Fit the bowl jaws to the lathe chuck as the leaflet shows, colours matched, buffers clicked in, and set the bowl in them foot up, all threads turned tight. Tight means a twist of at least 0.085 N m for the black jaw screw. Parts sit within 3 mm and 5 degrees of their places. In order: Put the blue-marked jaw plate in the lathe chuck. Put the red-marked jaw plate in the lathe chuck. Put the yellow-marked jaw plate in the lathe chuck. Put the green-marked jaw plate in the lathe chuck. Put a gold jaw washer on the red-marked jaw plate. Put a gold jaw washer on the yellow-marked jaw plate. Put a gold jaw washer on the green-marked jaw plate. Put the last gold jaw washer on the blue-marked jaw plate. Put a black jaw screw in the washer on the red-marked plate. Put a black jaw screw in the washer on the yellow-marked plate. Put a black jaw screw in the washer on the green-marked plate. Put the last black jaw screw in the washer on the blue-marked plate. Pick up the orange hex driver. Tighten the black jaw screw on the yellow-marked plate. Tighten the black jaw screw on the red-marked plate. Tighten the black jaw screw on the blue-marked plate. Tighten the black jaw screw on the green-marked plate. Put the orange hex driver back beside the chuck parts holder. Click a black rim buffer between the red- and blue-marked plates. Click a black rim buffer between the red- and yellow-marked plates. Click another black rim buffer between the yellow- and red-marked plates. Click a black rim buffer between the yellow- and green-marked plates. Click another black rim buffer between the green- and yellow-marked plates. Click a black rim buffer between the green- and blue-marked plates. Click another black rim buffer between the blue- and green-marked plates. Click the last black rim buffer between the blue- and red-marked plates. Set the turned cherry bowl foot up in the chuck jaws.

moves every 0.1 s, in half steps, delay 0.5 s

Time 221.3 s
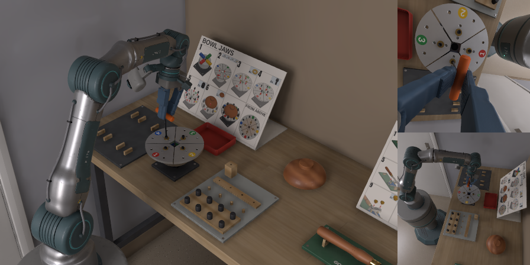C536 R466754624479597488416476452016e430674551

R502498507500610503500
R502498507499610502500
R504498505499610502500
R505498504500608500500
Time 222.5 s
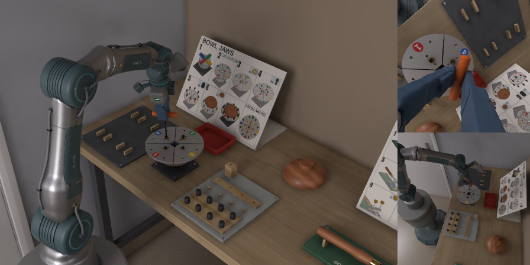C536 R469754628509597523534475591016e418665533

R500498490499590502500
R499496492500568500500
R498490496500524500500
R497486500500480500500
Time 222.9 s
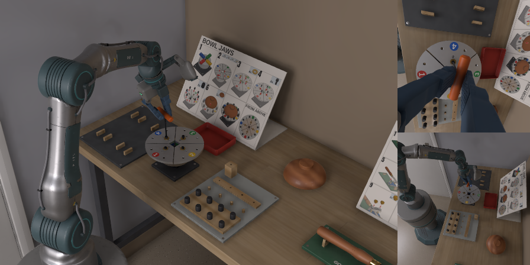C536 R471754627522597512585475546016e417666536

R496484502500448500500
R495492504500432500500
R492496504500412500500
R490496507503396500500
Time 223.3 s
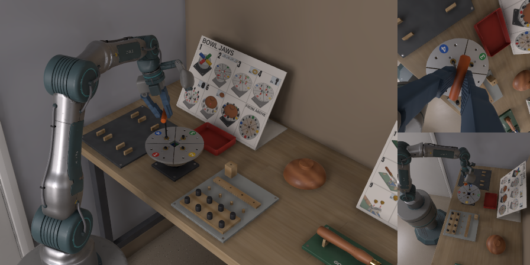C536 R471754626525597497597475492016e418668542

R489496505503388500500
R488496503501388498500
R486496502500390500500
R486496499500390500500
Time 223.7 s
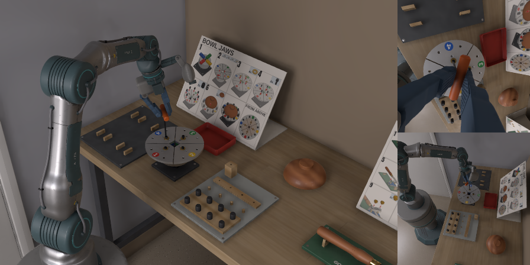C536 R470752627522597508589476539016e417666537

R487498498500388500500
R486498495500386500500
R485498494500384500500
R487496491500384500500
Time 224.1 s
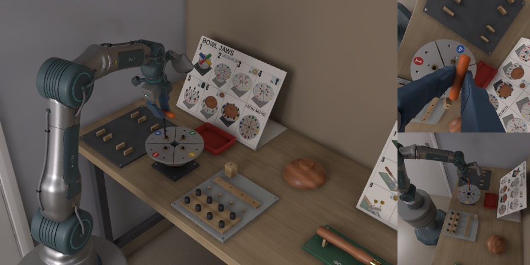C536 R468752628509597522532476592016e417665533

R488498489498384499500
R489498487498384499500
R492498487497384500500
R495496486497384500500
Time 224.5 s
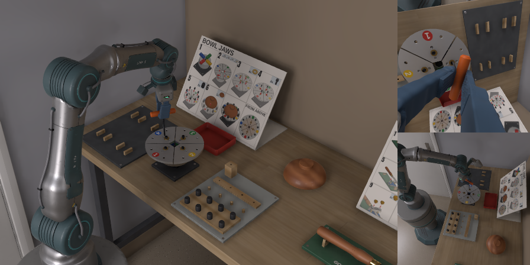C536 R465752628489597522454476585016e422666536

R498498486498384499500
R499498487498384499500
R501496488498384499500
R504496491498384499500
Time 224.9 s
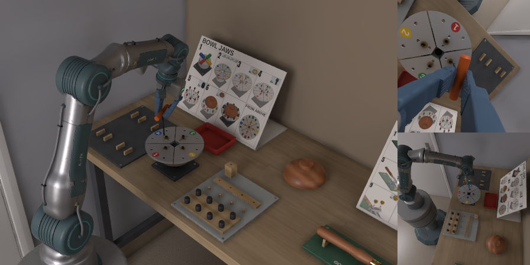C536 R464752625477597506405476520016e427670544

R505498494498384499500
R506498495498384499500
R507496498500384497500
R506496499500386497500
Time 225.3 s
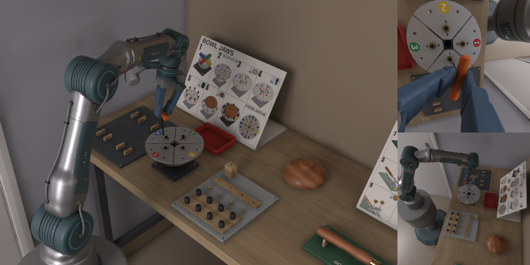C536 R464752623479597488417476450016e429673550

R504496501500400497500
R503496502501420498500
R500496500501452498500
hold
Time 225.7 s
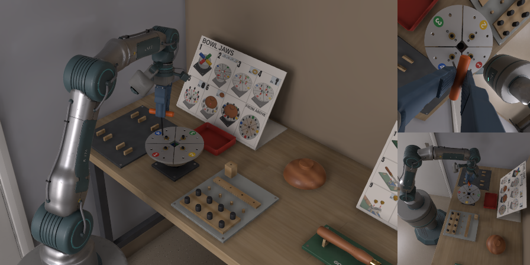C536 R466752623497597476494476403016e426674553

R498498499500498500500
R498496499500500500500
R500496497
R508498499498498499500
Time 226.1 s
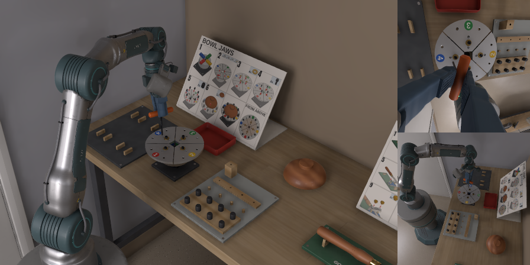C536 R467751623512597479549476416016e422672550

R521500498
R518504499498498499500
R508504499
R498506499
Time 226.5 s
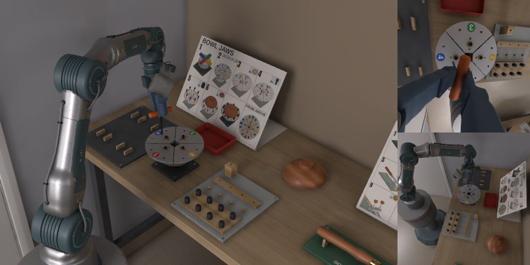C536 R467751623512597479550476417016e422672550

R497508498501502498500
R495506496500522500500
R494500495500548500500
R492498494499576502500
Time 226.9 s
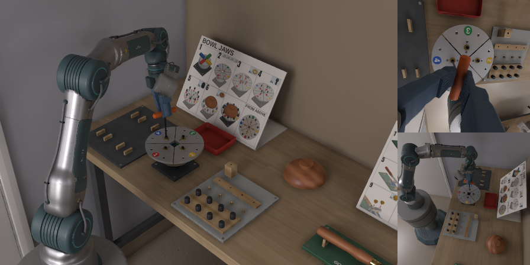C536 R470752623513597478551474418016e423672552

R489498495502598501500
R489498495502608501500
R487498498502610501500
R487498501500610500500
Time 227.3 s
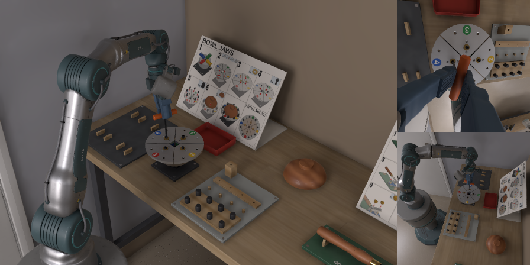C536 R470754623510597476536474410016e424673553

R489498502500610500500
R490498503500610500500
R492498504502610501500
R492498507500610500500
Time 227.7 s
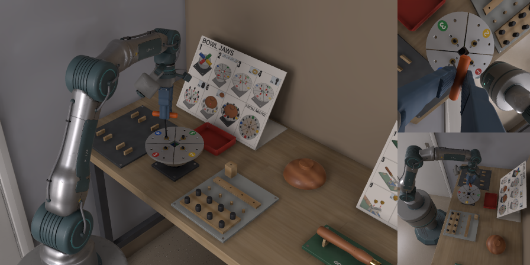C536 R468754623493597476474475407016e428675555

R494498508500610500500
R497498508498610499500
R500498507500610500500
R501498506500610500500
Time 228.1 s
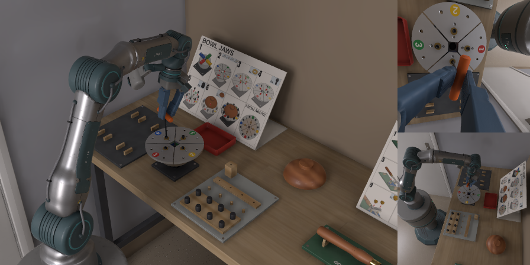C536 R466754624478597489414475456016e431675552

R502498507500610500500
R504498505497610500500
R505498504499608502500
R507496500499608502500
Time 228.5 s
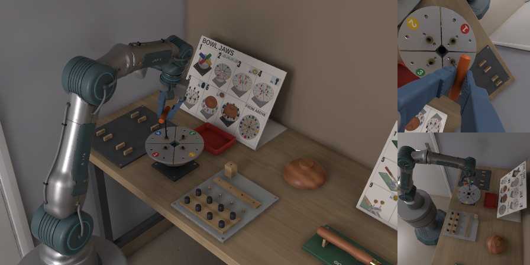C536 R466754626478597511413475542016e427670543

R508496499499610502500
R507496498499610502500
R506496495500610500500
R505496494502610501500
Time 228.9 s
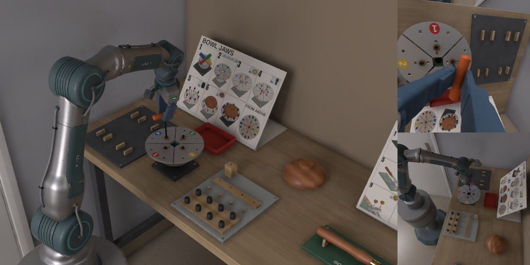C536 R467754628493597523470476592016e421666536

R506498492500610503500
R504498491500610503500
R503498490500608503500
R500498490502596501500
